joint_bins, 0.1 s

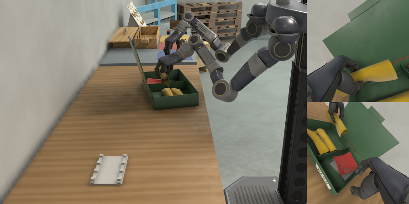R joints 52 56 -26 79 61 -101 -41, 532 -376 1003, 5 4 -100, 79 61 7, 39, tips 15 20 124, 23 74 125, 6 74 125, -10 40 66, -21 39 59. L joints -13 50 -39 84 -17 -94 64, 589 -33 988, 32 -4 -95, -90 -33 -30, 13, tips 14 -31 123, 26 -60 126, 6 -59 125, -10 -43 56, -22 -42 51. Torso joints 564. Base. Camera 521 1647 1542, 6 -92 -38, -100 -5 -4

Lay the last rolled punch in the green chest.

128 128 128 128 128 128 128 105 128 128 128 128 128 128 128 128 128 128 128 128 128 128 128 125 127 125 122 123 133 134 2 128 128 128 128 128 128 128 128 128 128 128 128 128 128 128 128 128 128 128
